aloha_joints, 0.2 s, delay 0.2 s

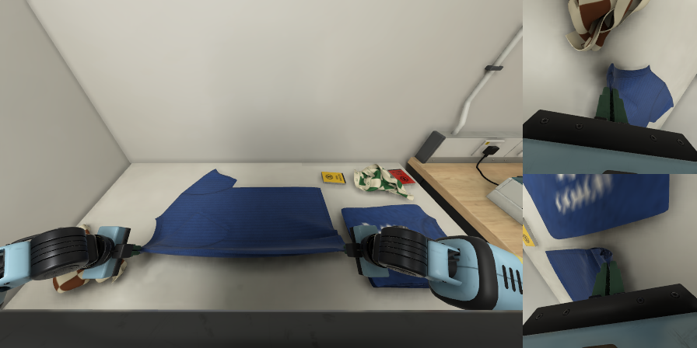R joints 39 64 -58 141 35 -83 -21, 331 -260 935, 43 1 -90, -90 -1 -43, 3. L joints 45 87 -67 137 43 -59 -27, 326 374 938, 43 1 -90, 90 0 43, 3. Torso joints 517. Base. Head 0 42. Camera 95 0 1449, 74 0 -67, 0 -100 0
[0.789, 1.524, -1.167, 2.383, 0.747, -1.031, -0.480, 0.03, 0.687, 1.118, -1.018, 2.452, 0.613, -1.451, -0.373, 0.03, 0.517, 0.000, 0.000, 0.000, 0.001, 0.732]

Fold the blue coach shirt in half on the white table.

[0.701, 1.538, -1.235, 2.399, 0.653, -0.990, -0.420, 0.00, 0.595, 1.141, -1.085, 2.470, 0.535, -1.411, -0.327, 0.01, 0.517, 0.000, 0.000, 0.000, -0.001, 0.732]
